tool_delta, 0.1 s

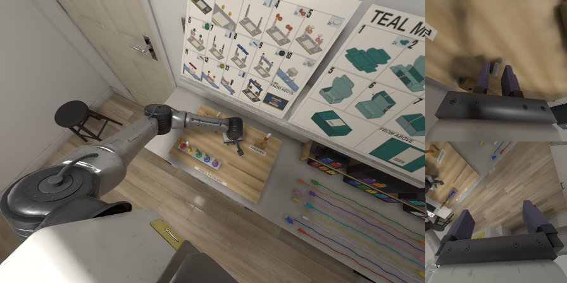R 348 218 -143, 0 100 0, 50 0 -87, 94. L 102 748 290, 1 100 0, -99 1 -15, 26. Base. Head 37 69. Camera 813, 0 93 36, 100 0 0

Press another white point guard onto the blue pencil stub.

R500500500 L500501512500500499500 B500500500
